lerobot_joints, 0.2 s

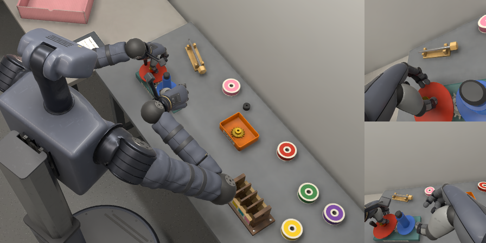R joints 36 36 -66 137 -3 -89 124, 453 -45 238, 41 60 -69, 83 -55 1, 22, tips 15 21 124, 15 72 125, 6 43 74, -10 40 66, -21 39 60. L joints 34 24 -45 92 13 -75 48, 594 136 86, 1 0 -100, -100 -7 -1, 32, tips 22 -24 124, 24 -71 125, 7 -71 126, -10 -40 66, -22 -39 60. Torso joints 816. Base. Camera -385 -749 1732, 43 33 -84, 62 -79 0
{"right_j1.pos": 35.9, "right_j2.pos": 35.9, "right_j3.pos": -66.3, "right_j4.pos": 137.3, "right_j5.pos": -3.2, "right_j6.pos": -89.0, "right_j7.pos": 124.5, "right_grip.pos": 23, "right_thumb_x.pos": 15.1, "right_thumb_y.pos": 20.6, "right_thumb_z.pos": 124.2, "right_index_x.pos": 15.0, "right_index_y.pos": 72.3, "right_index_z.pos": 125.1, "right_middle_x.pos": 6.5, "right_middle_y.pos": 43.5, "right_middle_z.pos": 74.0, "right_ring_x.pos": -9.8, "right_ring_y.pos": 40.0, "right_ring_z.pos": 66.0, "right_little_x.pos": -21.2, "right_little_y.pos": 38.9, "right_little_z.pos": 59.8, "left_j1.pos": 33.9, "left_j2.pos": 23.5, "left_j3.pos": -45.3, "left_j4.pos": 92.2, "left_j5.pos": 12.5, "left_j6.pos": -74.9, "left_j7.pos": 48.1, "left_grip.pos": 33, "left_thumb_x.pos": 22.1, "left_thumb_y.pos": -24.5, "left_thumb_z.pos": 124.3, "left_index_x.pos": 23.7, "left_index_y.pos": -71.4, "left_index_z.pos": 125.3, "left_middle_x.pos": 6.5, "left_middle_y.pos": -71.5, "left_middle_z.pos": 125.5, "left_ring_x.pos": -9.9, "left_ring_y.pos": -40.5, "left_ring_z.pos": 66.2, "left_little_x.pos": -21.6, "left_little_y.pos": -39.3, "left_little_z.pos": 59.5, "t1.pos": 815.7, "forward.pos": 0.0, "left.pos": 0.0, "turn_left.pos": 0.0}

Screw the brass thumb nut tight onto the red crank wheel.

{"right_j1.pos": 35.9, "right_j2.pos": 36.0, "right_j3.pos": -66.3, "right_j4.pos": 137.3, "right_j5.pos": -3.2, "right_j6.pos": -89.0, "right_j7.pos": 124.5, "right_grip.pos": 23, "right_thumb_x.pos": 14.9, "right_thumb_y.pos": 20.6, "right_thumb_z.pos": 124.3, "right_index_x.pos": 14.9, "right_index_y.pos": 72.4, "right_index_z.pos": 125.0, "right_middle_x.pos": 6.5, "right_middle_y.pos": 43.6, "right_middle_z.pos": 73.8, "right_ring_x.pos": -9.9, "right_ring_y.pos": 40.4, "right_ring_z.pos": 65.6, "right_little_x.pos": -21.0, "right_little_y.pos": 38.9, "right_little_z.pos": 59.8, "left_j1.pos": 32.4, "left_j2.pos": 24.0, "left_j3.pos": -44.3, "left_j4.pos": 93.9, "left_j5.pos": 10.9, "left_j6.pos": -77.4, "left_j7.pos": 51.3, "left_grip.pos": 39, "left_thumb_x.pos": 19.1, "left_thumb_y.pos": -18.5, "left_thumb_z.pos": 124.3, "left_index_x.pos": 23.7, "left_index_y.pos": -71.5, "left_index_z.pos": 125.2, "left_middle_x.pos": 6.6, "left_middle_y.pos": -72.0, "left_middle_z.pos": 125.5, "left_ring_x.pos": -9.9, "left_ring_y.pos": -40.5, "left_ring_z.pos": 66.2, "left_little_x.pos": -21.4, "left_little_y.pos": -39.4, "left_little_z.pos": 59.5, "t1.pos": 815.8, "forward.pos": 0.1, "left.pos": 0.0, "turn_left.pos": 0.0}
